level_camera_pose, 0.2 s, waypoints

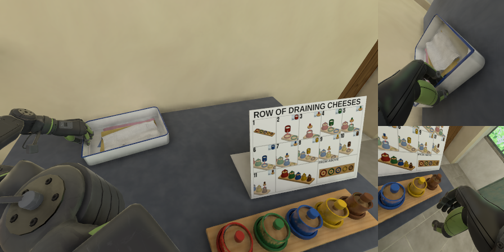R 402 418 78, -1 100 1, 71 0 71, 28, tips 15 25 124, 21 68 125, 4 68 125, -12 69 122, -27 71 109. L -433 541 502, 0 96 28, -93 11 -35, 0, tips 16 -36 124, 25 -49 125, 5 -50 124, -13 -50 122, -27 -52 109. Base. Head 45 42. Camera 577, 0 67 74, 100 0 0
R600604269499600501571500571028t500500500i500500500m500500500r500500500l500500500 L392635375500596528407511465000t500500500i500500500m500500500r500500500l500500500 B500500500 E500500

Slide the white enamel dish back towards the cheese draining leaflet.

R600604269499600501571500571029 L392635376500596528407511464000t502472487i494513493m500505497r501506498l501502499 E499500
